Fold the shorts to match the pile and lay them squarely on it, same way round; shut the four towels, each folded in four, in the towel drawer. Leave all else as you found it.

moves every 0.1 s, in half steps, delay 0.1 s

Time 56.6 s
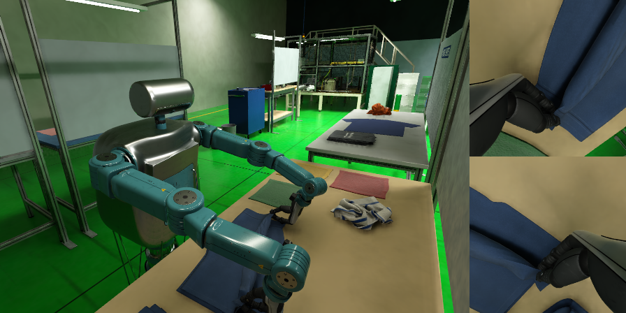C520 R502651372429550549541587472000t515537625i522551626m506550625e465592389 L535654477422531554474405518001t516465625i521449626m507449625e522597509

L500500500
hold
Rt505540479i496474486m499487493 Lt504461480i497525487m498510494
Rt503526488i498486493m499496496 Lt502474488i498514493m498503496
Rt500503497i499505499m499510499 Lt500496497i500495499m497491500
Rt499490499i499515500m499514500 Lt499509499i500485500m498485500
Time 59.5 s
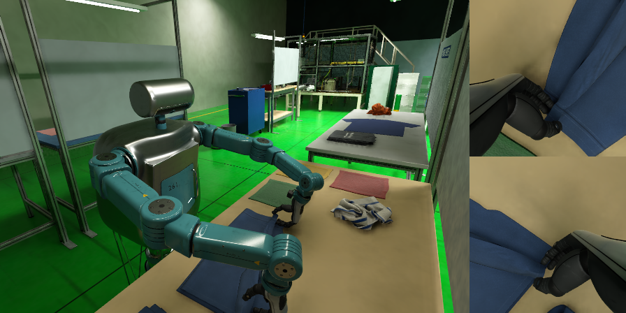C520 R505649369436563543552577464027t515526624i521567625m504568625e454590374 L538656475428548550460412527026t515474624i521433626m504433625e526595517

R503490498489502483500 L510498490485500479500e510484537
R501490502488502482500 L510498490485500479500
R498490504488500482500 L509496492487500480500
R497488509488500482500 L509496492485500481500
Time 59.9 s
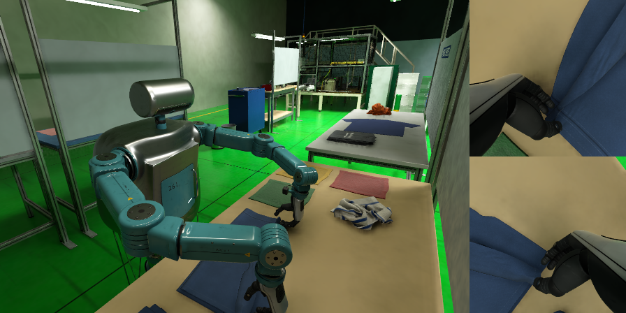C520 R506647369445574538561567458027t515526624i521567625m504568625e446588367 L541656473437564544447423536026t515474624i521433626m504433625e528593525

R497486517488500482500 L510494490484500480500
R497486521489500483500 L509488489485498479500
R496486527489500483500 L508482487485498479500
R496488529489500483500 L507480486485500479500
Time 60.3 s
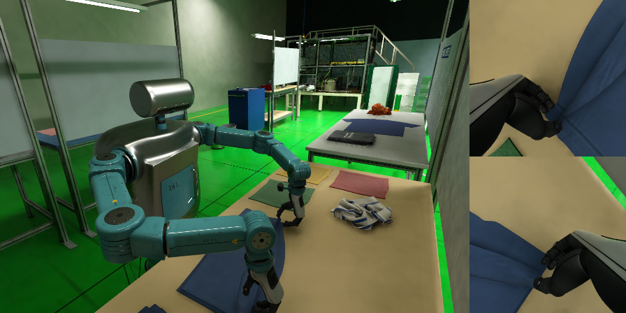C520 R506645371455584530569554452027t515526624i521567625m504568625e438587361 L543655471448577536436436543026t515474624i521433626m504433625e529591532

R494490531489500483500e474490486 L504478485485500479500
R493492529489500481500e475490488 L503476486485500479500
R491494530489500481500 L498478487485500479500
R490496531489500483500 L495480489487500480500
